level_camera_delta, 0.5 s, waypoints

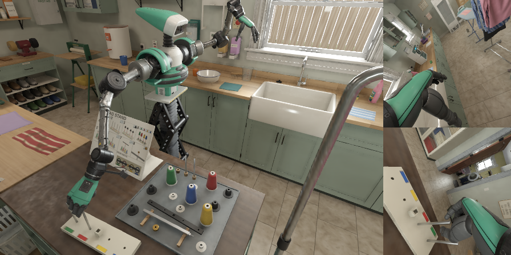R -406 682 489, -40 92 -1, -12 -6 -99, 10, tips 15 29 124, 15 64 125, 6 44 73, -10 40 66, -22 39 59. L 340 226 1381, 0 100 1, -91 0 42, 96, tips 15 12 123, 21 -106 124, 4 -106 125, -13 -107 122, -28 -104 102. Base. Camera 826, 0 53 85, 100 -1 0

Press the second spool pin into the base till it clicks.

R499526503500500500499t500500500i500500500m500500501r500500500l500500499 L500500500 B500500500
